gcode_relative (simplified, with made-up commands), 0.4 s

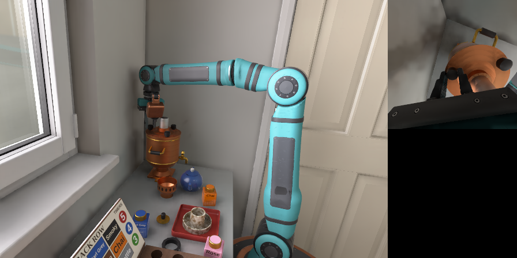R 666 93 243, 0 0 -100, -52 -85 0, 25. Camera -66 806 558, 54 -79 -30, -81 -58 8

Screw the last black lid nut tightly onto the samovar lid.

G91 G1 X0.4 Y-0.5 Z-0.1 A0.0 B0.0 C-45.2 S0.0
